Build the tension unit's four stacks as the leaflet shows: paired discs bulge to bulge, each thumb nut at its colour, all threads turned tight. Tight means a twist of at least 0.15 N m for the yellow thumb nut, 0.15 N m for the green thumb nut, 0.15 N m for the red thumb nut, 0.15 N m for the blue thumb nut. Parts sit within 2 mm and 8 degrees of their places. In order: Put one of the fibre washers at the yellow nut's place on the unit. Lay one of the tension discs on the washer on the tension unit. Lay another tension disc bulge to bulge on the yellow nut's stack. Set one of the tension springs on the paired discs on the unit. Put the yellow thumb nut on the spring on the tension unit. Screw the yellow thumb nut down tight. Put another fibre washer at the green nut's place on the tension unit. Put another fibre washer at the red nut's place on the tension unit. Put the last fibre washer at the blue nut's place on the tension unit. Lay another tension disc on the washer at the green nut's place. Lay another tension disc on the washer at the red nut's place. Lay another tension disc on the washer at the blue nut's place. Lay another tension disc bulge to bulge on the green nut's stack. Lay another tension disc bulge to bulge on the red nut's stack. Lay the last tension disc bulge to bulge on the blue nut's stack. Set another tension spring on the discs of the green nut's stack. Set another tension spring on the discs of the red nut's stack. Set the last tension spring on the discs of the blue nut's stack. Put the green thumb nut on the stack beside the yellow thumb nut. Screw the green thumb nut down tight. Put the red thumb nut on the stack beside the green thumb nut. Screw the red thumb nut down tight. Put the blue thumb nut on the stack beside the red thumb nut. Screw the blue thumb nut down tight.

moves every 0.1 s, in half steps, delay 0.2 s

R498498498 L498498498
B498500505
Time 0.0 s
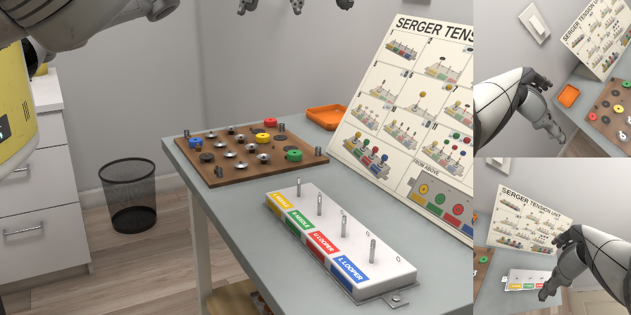C524 R521516416500600500600500495104t509490633i525612635m507613635r489613631e468499341 L518531522500600500400500504104t509510633i525388635m506387635r489387631e445528582

B494501519
B488503538
R492496502 B483504554
B480504563
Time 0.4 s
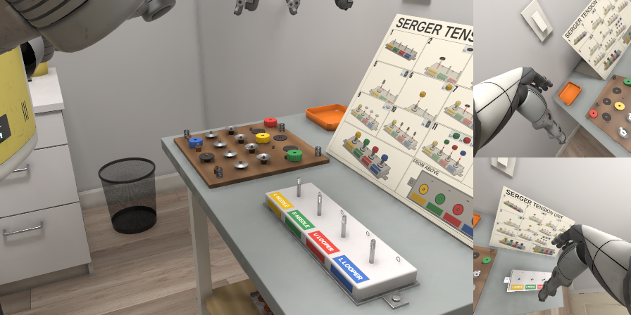C524 R521516418500600500600500497104t509490633i525612635m507613635r489613631e469499344 L516532524500600500400500502104t509510633i525388635m506387635r489387631e442528584

B480503566
B482503561
B485503549
B490502532
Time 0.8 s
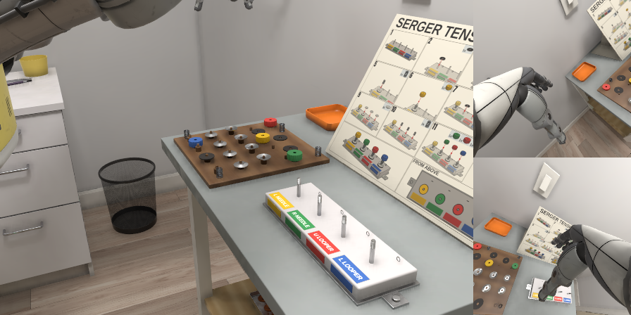C524 R515515447500600500599500514104t509490633i525612635m507613635r489613631e477499363 L492531550500600500401500486104t509510633i525388635m506387635r489387631e410528596

hold
hold
hold
hold
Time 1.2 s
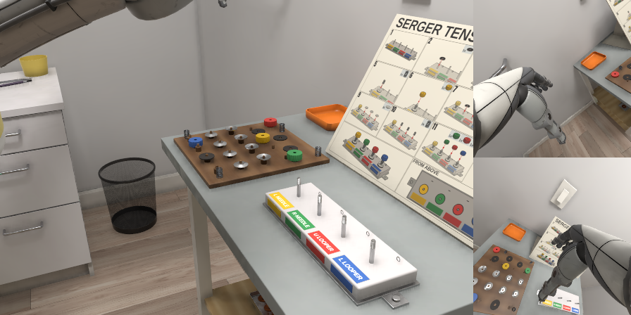C524 R510515462500600500597500524104t509490633i525612635m507613635r489613631e480499376 L477531563500600500403500476104t509510633i525388635m506387635r489387631e390528600

hold
hold
hold
hold
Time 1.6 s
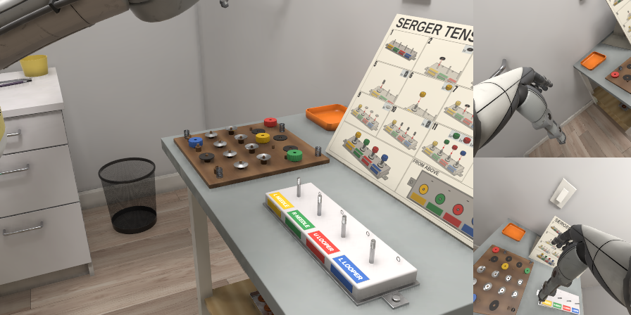C524 R510516462500600500597500524104t509490633i525612635m507613635r489613631e480499375 L477532563500600500403500476104t509510633i525388635m506387635r489387631e390528600

hold
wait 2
Ri499500500m500497500
Ri497500500m499479497r499486501
Ri494500500m499449481r499458493
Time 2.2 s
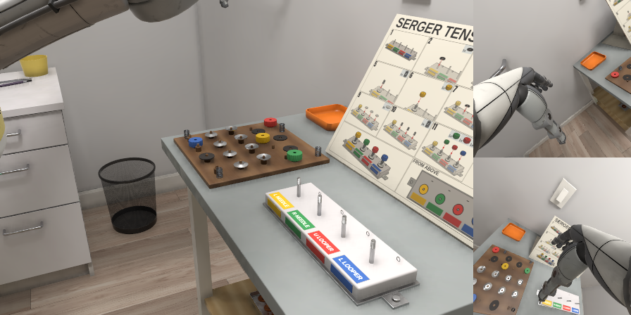C524 R510516462500600500597500524104t509490633i525612635m507613635r489613631e480499375 L477532562500600500403500476104t509510633i525388635m506387635r489387631e390528600

Ri493500499m500442455r500436464
Rm501462452r501450446
Rm501487468r502477455
Rm501498488
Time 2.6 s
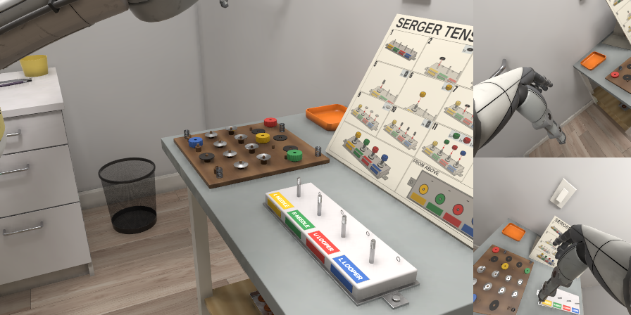C524 R510516462500600500597500524080t509490633i519612635m505560613r487566620e480499375 L477532563500600500403500476104t509510633i525388635m506387635r489387631e390528600

Rm500499496r501499493
Rr500500495
Rm500500499
hold
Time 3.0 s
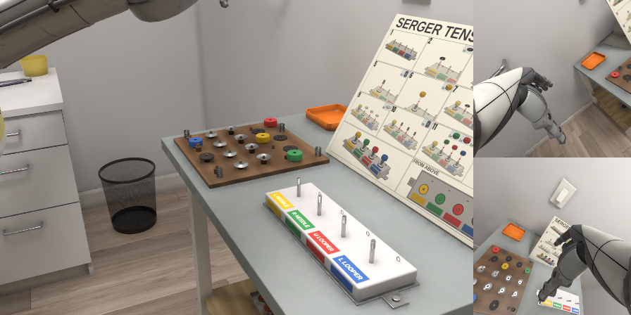C524 R510516462500600500597500524073t509490633i517612634m507547581r489543575e480499375 L477532562500600500403500476104t509510633i525388635m506387635r489387631e390528600

R496500500502498500500
R494506506504496502500
R491514512508492506500
R485520521512486509500e508524496
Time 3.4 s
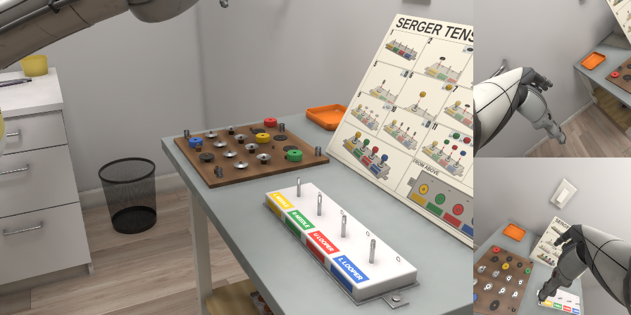C524 R510516462500600500597500525073t509490633i517612634m507547580r489543572e480499375 L477532562500600500403500476104t509510633i525388635m506387635r489387631e390528600

R479526529519482511500e508530492
R472530537523480515500e510538492
R464530544529478519500e512548489
R456528548535474522500e511554485
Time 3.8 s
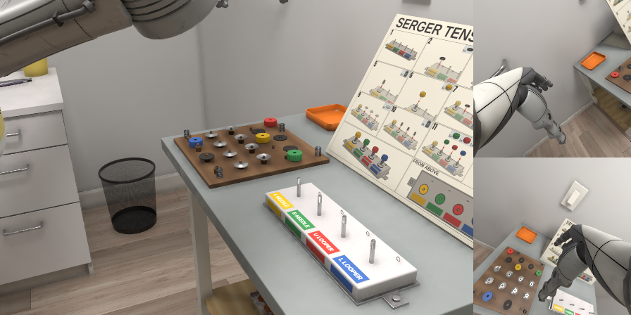C524 R507520467494600508594503533073t509490633i517612634m507547580r489543572e481503374 L477532563500600500403500476104t509510633i525388635m506387635r489387631e390528600

R448524548541474526500e511566481
R442516549547474530500e511576481
R438504547554476534500e507578476
R436488541562478539500e503584472
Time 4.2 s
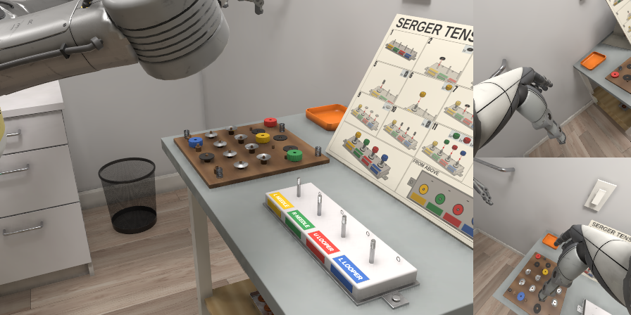C524 R497526479474592530585507552073t509490633i517612634m507547580r489543572e483513372 L477532563500600500403500476104t509510633i525388635m506387635r489387631e390528600

R439472533566484545500e501594472
R447458524568490553500e497596474
R455448524567496563500e495590484
R467448527564502579500e494586490
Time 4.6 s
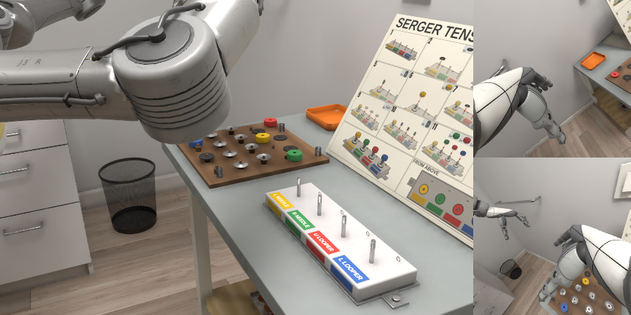C524 R483521489447562558576504565073t509490633i517612634m507547580r489543572e484528367 L477531562500600500403500476104t509510633i525388635m506387635r489387631e390528600

R482448535556508598500e496570502
R500464540547512614500e499562516
R524478541538514630500e501556526
R548490538531514649500e501542526
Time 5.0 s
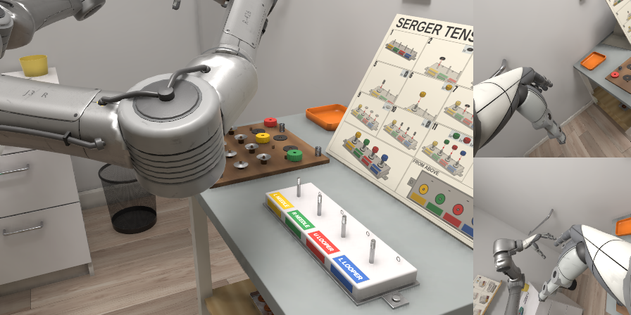C524 R477509496432497573571520567073t509490633i517612634m507547580r489543572e483543364 L477532562500600500403500476104t509510633i525388635m506387635r489387631e390528600

R559496529521510657500
R559500521511506654500
R551504516506500646500
R545510512504500640500e508446508
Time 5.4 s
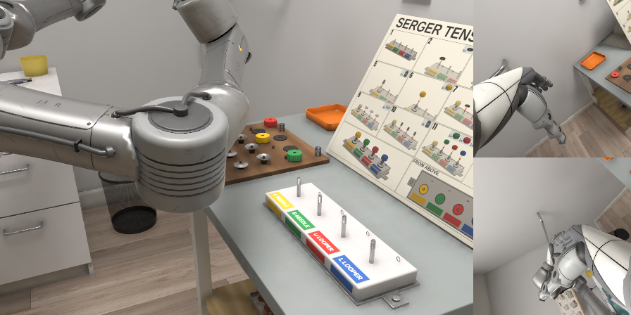C524 R487504503469437571539560570074t509490633i517612634m507547580r489543572e484550369 L477532563500600500403500476104t509510633i525388635m506387635r489387631e391528600

R538524510502502636500
R534536506500506634500e504436502
R526552501500512630500e502440500
R520562495500518626500e500442500
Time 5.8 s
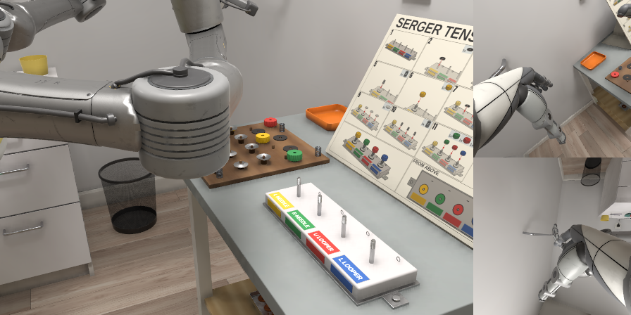C524 R501508506545443568465559573074t509490633i517612634m507547580r489543572e485541370 L477532563500600500403500476104t509510633i525388635m506387635r489387631e391529600

R512574489499524624500e498442502
R505576484499530620500e498442498
R497578476499536614500e496444498
R491578470501540606500e494448498
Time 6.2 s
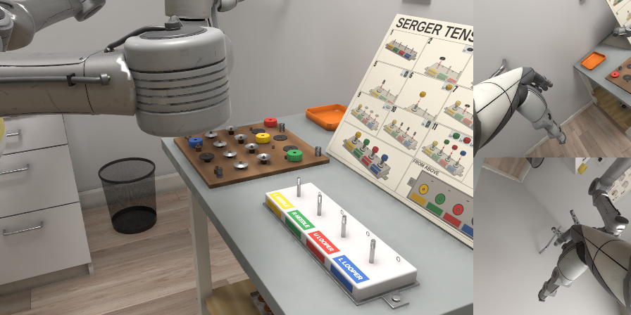C524 R507522506579494561441520578074t509490633i517612634m507547580r489543572e485529370 L477532562500600500403500476104t509510633i525388635m506387635r489387631e391528600

R486576465500544598500e492448498
R484570461498548592500e492450498
R478564457498550584500e492456498
R476558455497552576500e492460498
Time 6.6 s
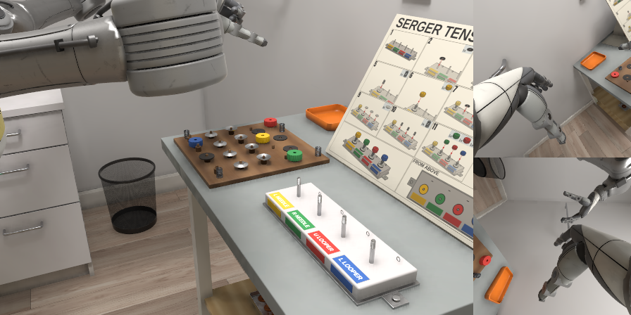C524 R505543498571561536471478593074t509490633i517612634m507547580r489543572e484519369 L477532563500600500403500476104t509510633i525388635m506387635r489387631e390528600

R478552453497552566500e490460500
R478546455497552558500e490460502
R478540457496550552500e492468502
R478534459496546544500e492472500
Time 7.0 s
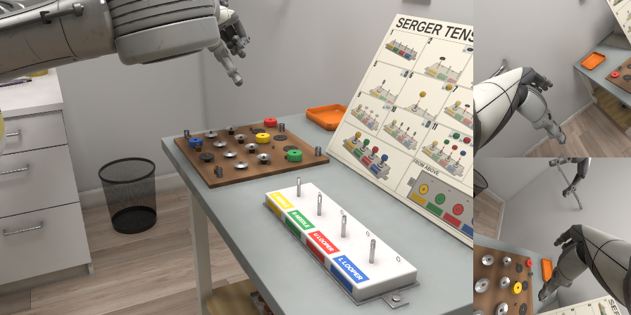C524 R500557488540591515519476595074t509490633i517612634m507547580r489543572e482511368 L477532562500600500403500476104t509510633i525388635m506387635r489387631e390528600

R482528461496542536500e492474502
R484524463495538530500e494480498
R487518469495532524500e496484500
R489516474497526520500e496488502
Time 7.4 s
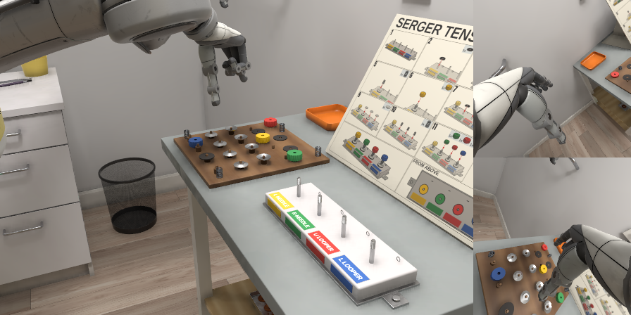C524 R495563481516599505550488586074t509490633i517612634m507547580r489543572e480505368 L477532563500600500403500476104t509510633i525388635m506387635r489387631e391528600

R491510482497520514500e496486506
R493506486498514508500
R494502492498508504500
R496500494
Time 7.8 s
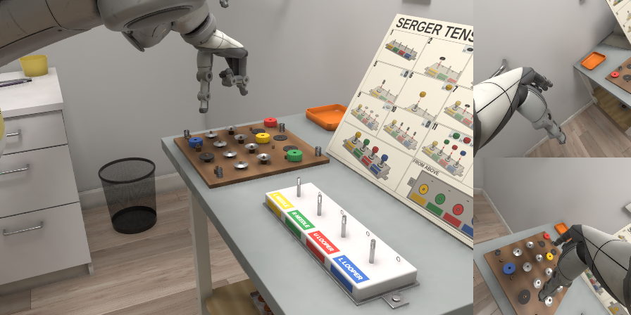C524 R492567476501600500568499573074t509490633i517612634m507547580r489543572e479502368 L477532562500600500403500476104t509510633i525388635m506387635r489387631e391528600

hold
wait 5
R498496496
hold
hold
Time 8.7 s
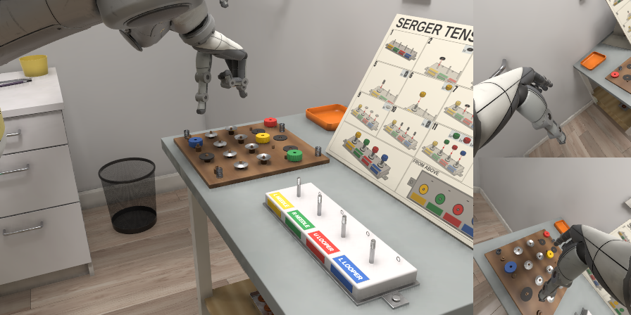C524 R492568475500600500570500572074t509490633i517612634m507547580r489543572e479501368 L477532562500600500403500476104t509510633i525388635m506387635r489387631e391528600

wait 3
R496504494500496500500t501505501i500491502
R494510490502492502500t501508501i499488502
R491518486502490504500t502510500i500487501
R489520482504490504500t502510500i500489499
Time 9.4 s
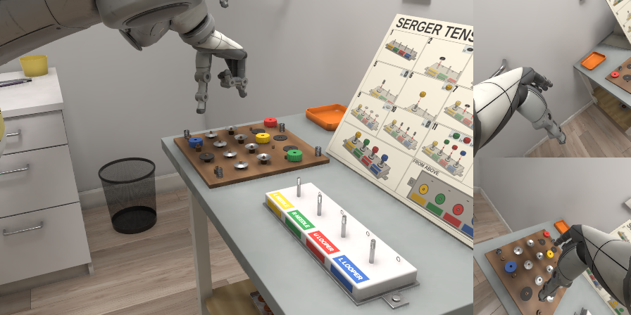C524 R492567475500600500570500572073t509490633i517612634m507547580r489543572e479501367 L477532563500600500403500476104t509510633i525388635m506387635r489387631e391528600

R487526481504486504500t502510499i500490495
R487530479504484506500t502510496i500490492
R485534477504480506500t502510493i500491490
R483536475504480508500t502510490i500491493
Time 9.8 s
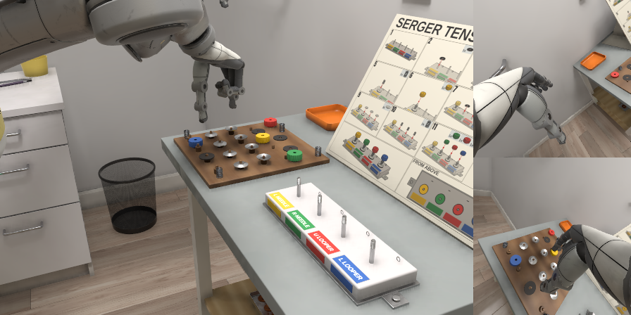C524 R490571472498600502564500577051t511503634i516594635m507547580r489543572e478505362 L477532562500600500403500476104t509510633i525388635m506387635r489387631e391528600

R483538475504480508500t502509492i500491496
R485536477504480506500t502510496i500496499
R487534479504482506500i500497500
R489530480504484506500t499497503i501497499r500500499
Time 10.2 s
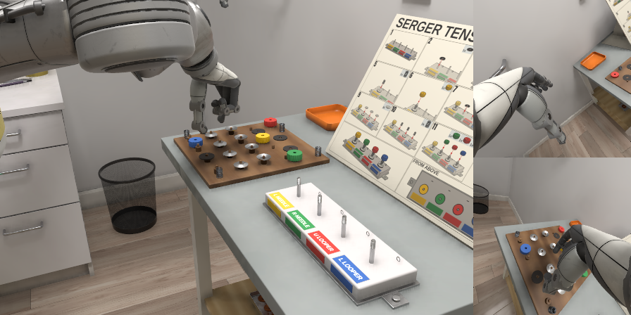C524 R486579467492600504551501586029t514518624i517580624m507547580r489543572e477511356 L477531562500600500403500476104t509510633i525388635m506387635r489387631e390528600

R489526484502488504500t499502502i501491497m500500497r500501497e498508490
R494520490502490502500t499496499i500499500m500500501r500501500
R496514494502494502500t500501497m500500501r500500501
R498512496
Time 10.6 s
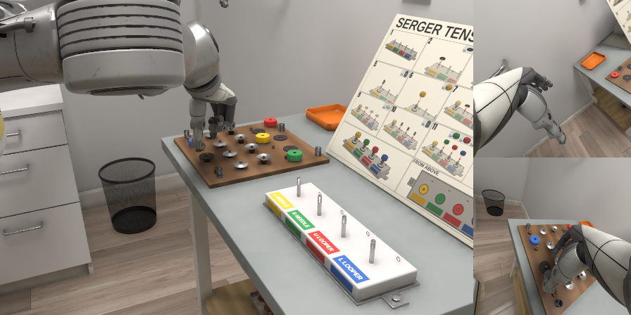C524 R484586464488599505541500591023t515521625i518574622m507547579r489543570e476514352 L477531562500600500403500476104t509510633i525388635m506387635r489387631e390528600

R498506498t501504499
Rt501506499i501495499m500500499r500500499
Rt501511498i502489497m500500496r500500497
Rt500500501i500501500m500500501r500500501
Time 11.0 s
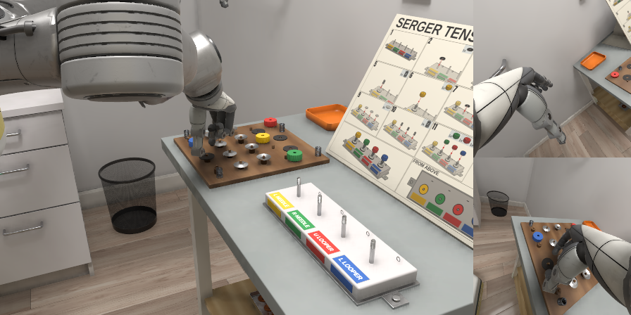C524 R484589463487599506539500592023t515522622i517576623m507547580r489543571e476515351 L477532562500600500403500476104t509510633i525388635m506387635r489387631e390528600

Ri499506501m500500502r500500501
Rt499496501m500500502
R498500498
R498508498
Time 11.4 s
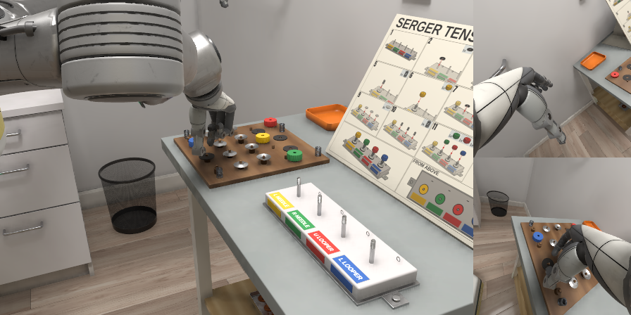C524 R484589463487599506539500592017t516527622i518574623m507547580r489543571e476515351 L477531562500600500403500476104t509510633i525388635m506387635r489387631e390528600

R496516498
R496518498498502500500
R498514498
R498508500500500500500
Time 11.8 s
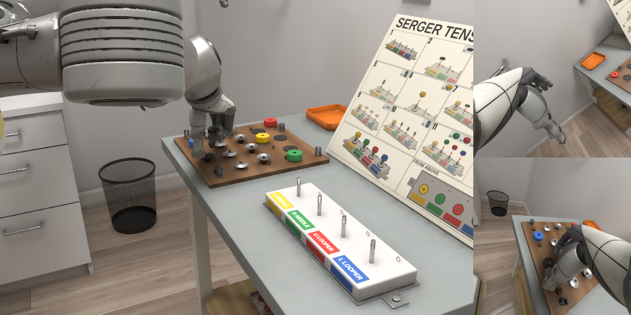C524 R483591463487599506539500592020t516526622i517576623m507547580r489544571e477517351 L477531562500600500403500476104t509510633i525388635m506387635r489387631e390528600

hold
hold
hold
Rt500504500i500497500
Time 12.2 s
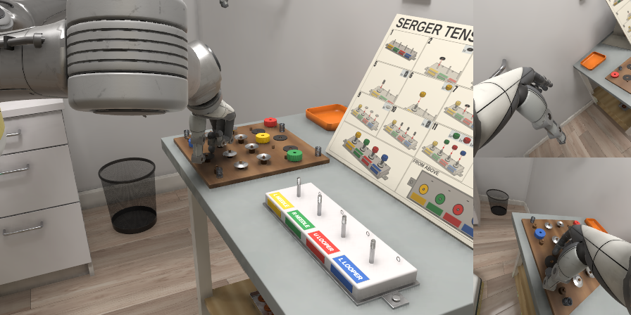C524 R483593463487599505539500592020t516526622i517576623m507547580r489544571e477519352 L477531562500600500403500476104t509510633i525388635m506387635r489387631e390528600

Rt501505500i500496500
Rt501505500i501496500
Rt501505500i501496500
Rt501505500i501496500
Rt500501500i500496501
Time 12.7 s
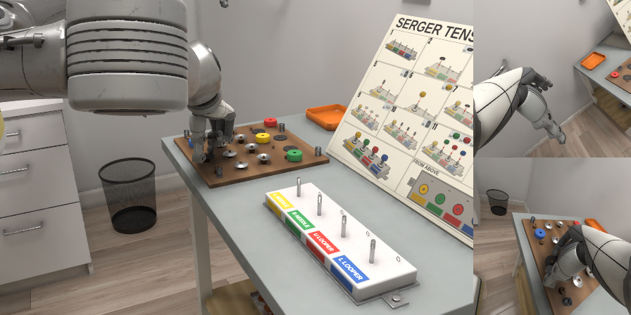C524 R483593463487599505539500592013t516531622i518572623m507547580r489544571e477519351 L477531562500600500403500476104t509510633i525388635m506387635r489387631e390528600

Rt500502499i500499499
Rt500505498i500496498m500500497r500500497
hold
Rt500506499m500500496r500500497
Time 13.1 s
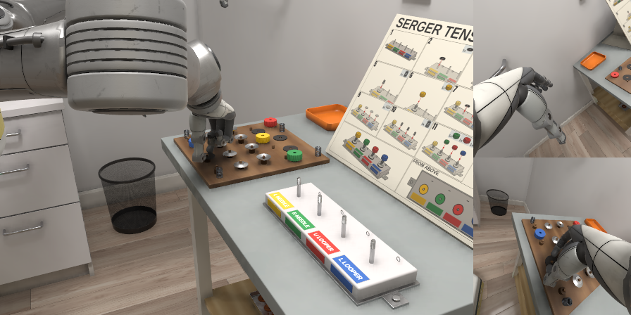C524 R483593463487599505539500592011t517532622i518571624m507547580r489544571e477519351 L477531562500600500403500476104t509510633i525388635m506387635r489387631e390528600

Rt500505499m500500497r500500497
Rt500503499i500498499m500500497r500500497
Rt500503499m500500497r500501498
Rt500503499
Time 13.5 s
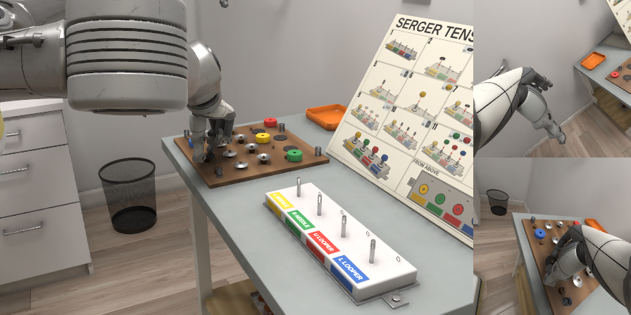C524 R483593463487599505539500592010t517532622i518570623m507547576r489544567e477519351 L477531562500600500403500476104t509510633i525388635m506387635r489387631e390528600

hold
hold
R498492500
R498484500
R500474498
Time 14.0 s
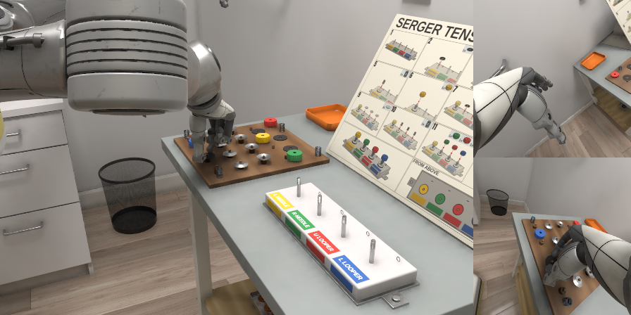C524 R483593463487599505539500592010t517532622i518571623m507547573r489545565e477519351 L477531562500600500403500476104t509510633i525388635m506387635r489387631e390528600

R504470494
R515468479500500498500
R530468463
R548472444498502496500
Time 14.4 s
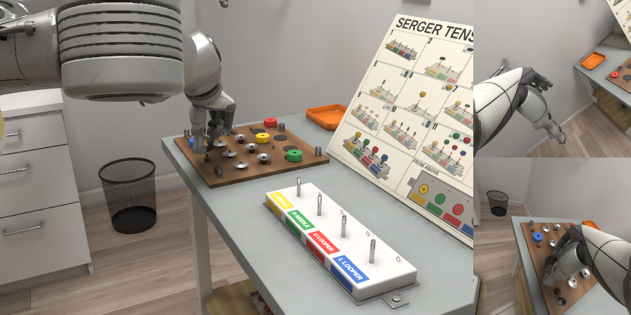C524 R484588463487599505539500592010t517532622i518571623m507547573r489545565e476515351 L477531562500600500403500476104t509510633i525388635m506387635r489387631e390528600

R561474427496502494500e464460462
R572476413496502492500e460464460
R582474406498502492500e458470456
R584476402496502492500
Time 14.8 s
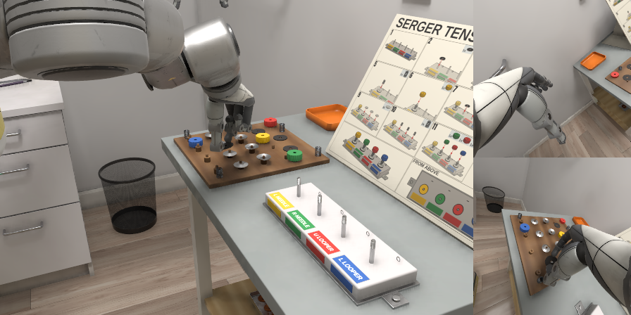C524 R495582451490599504540500592010t517532622i518571623m507547573r489545565e470508344 L477532562500600500403500476104t509510633i525388635m506387635r489387631e390528600

R584478404496502492500t500504499i501497499
R576484413496500494500t500504499r500500499
R567492423496500494500t500505499i501496499m500501499
R553500438496500494500t500505499m500501498r500501498
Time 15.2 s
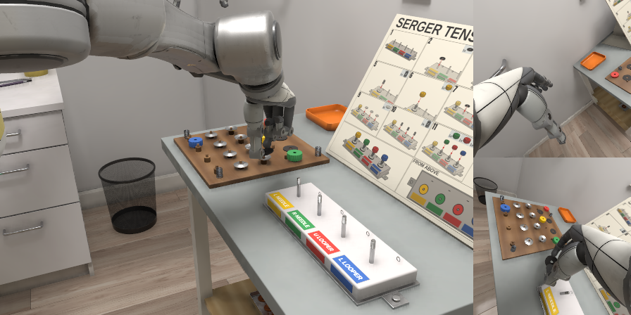C524 R510578433495600502541500591010t517532622i518571623m507547573r489545565e462504335 L477531562500600500403500476104t509510633i525388635m506387635r489387631e390528600

R542504452t499505499i500495499
R523510471498502496500t499505499m500500498r500501498
R509512488t499503499i500497499m500500499r500500499
R500510496t500503499m500500501r500500501
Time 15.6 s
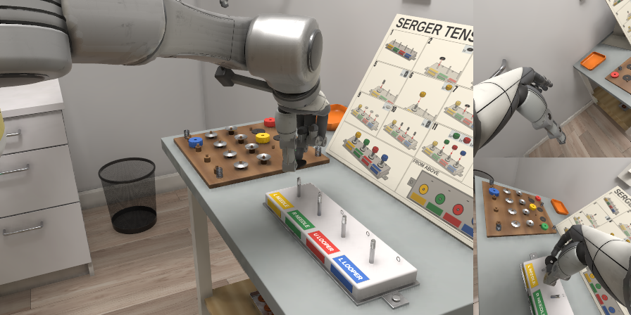C524 R523578419498600501541500591010t517533622i518571623m507548571r489545563e459506331 L477531562500600500403500476104t509510633i525388635m506387635r489387631e390528600

Rt499503499m500500502r500499502
R498500500t499503499m500500503
R498500500t499503499r500499501
hold
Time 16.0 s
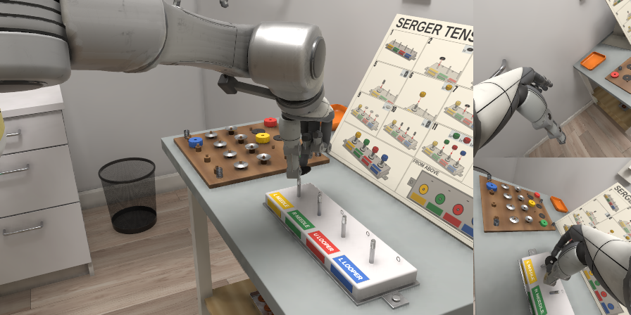C524 R524580418499600500542500591010t517533623i518570623m507548572r489545564e459507330 L477531562500600500403500476104t509510633i525388635m506387635r489387631e391528600

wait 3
Rt499503499r500500501
R498498502t499503499
Rt499503499
Rt499503499
Rt499503499
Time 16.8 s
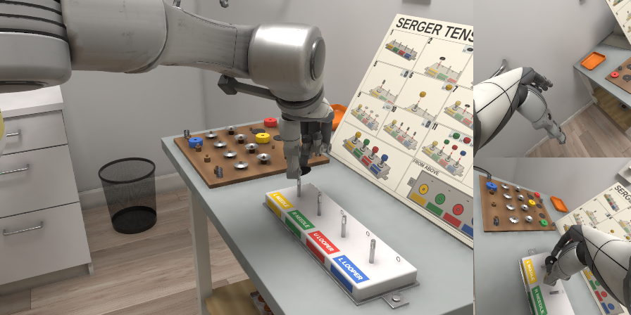C524 R524580418499600500542500591010t517533623i518570623m507548573r489544565e459507331 L477531562500600500403500476104t509510633i525388635m506387635r489387631e391528600

Rt499503499
Rt499503499
Rt499503499
Rt499503499
Rt499503499
Rt499503499
Rt499503499
Rt499503499
R498502498502500510500t499503499
R496506498505500528500t499503499e521506521
R496506498507500532500t499503499
R498502500505500520500t499503499
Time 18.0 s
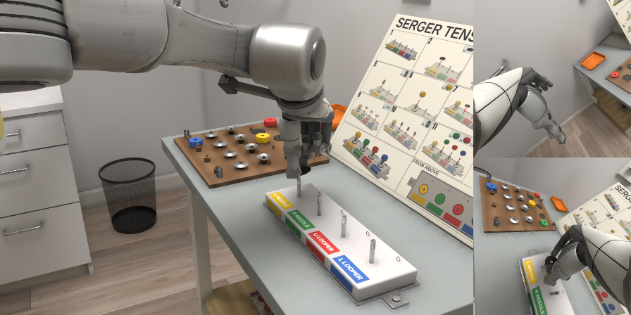C524 R524581418497600501542501591010t517533623i518570623m507548573r489544565e460507331 L477531562500600500403500476104t509510633i525388635m506387635r489387631e391528600

Rt499503499
Rt499503499
Rt499503499
Rt499503499
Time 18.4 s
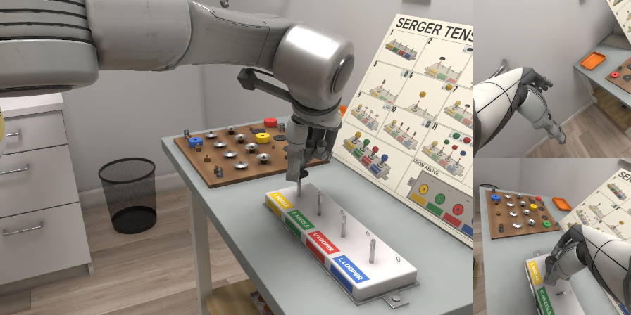C524 R523582419482598504542504591010t517533623i518570623m507548573r489544565e462508334 L478532562500600500403500476104t509510633i525388635m506387635r489387631e391528600

Rt499503499
Rt499503499
Rt499503499
Rt499503499
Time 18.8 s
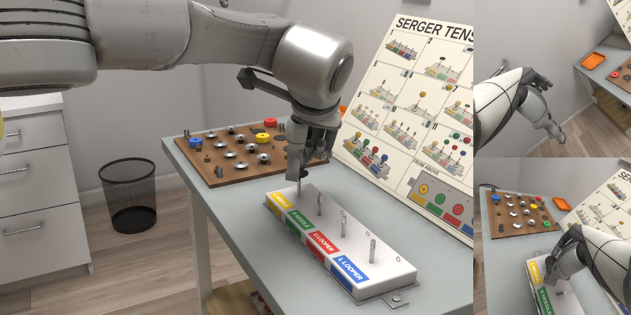C524 R523582418482598504542504591010t517533623i518570623m507548573r489544565e462508334 L477531562500600500403500476104t509510633i525388635m506387635r489387631e391528600

Rt499503499
Rt499503499
R498500500t499503499
R498502500t499503499
R498504500t499503499
R498506500t499503499
R498506500t499503499
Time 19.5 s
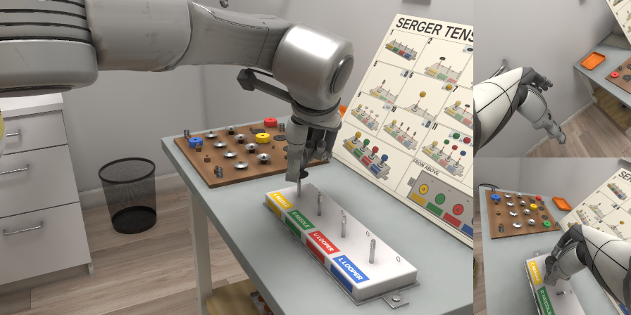C524 R523582419482598504542504591010t517533623i518570623m507548573r489544565e462508334 L477531562500600500403500476104t509510633i525388635m506387635r489387631e391528600

R496506500t499503499
R496508500t499503499
R496510500t499503499
R496510500t499503499
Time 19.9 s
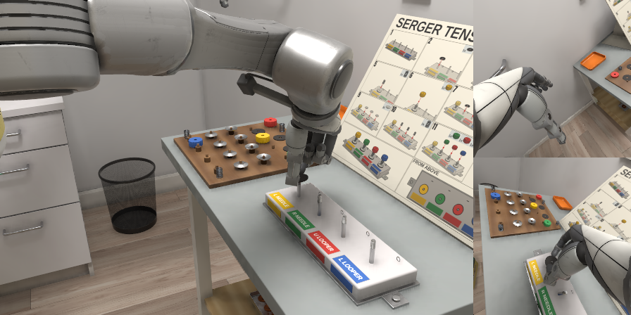C524 R523584419482598504542504591010t517533623i518571623m507548573r489544565e463509334 L477531562500600500403500476104t509510633i525388635m506387635r489387631e391528600

R496508500t499503499
R498508500t499503499
R498508500t499503499
R500508500t499503499
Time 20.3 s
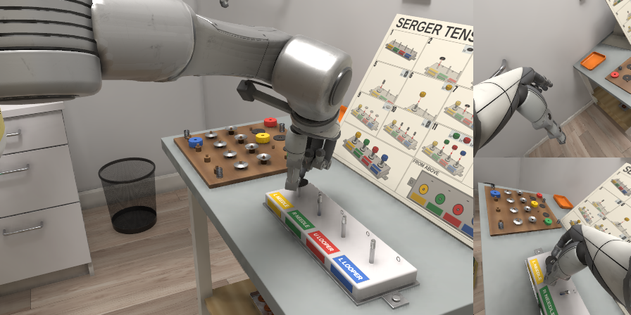C524 R523586419482598504542504591010t517533622i518571623m507548573r489544565e463510334 L477531562500600500403500476104t509510633i525388635m506387635r489387631e391528600

R500506498t499503499
R500508498t499503499
R498512498t499503499
R498514500t499503499
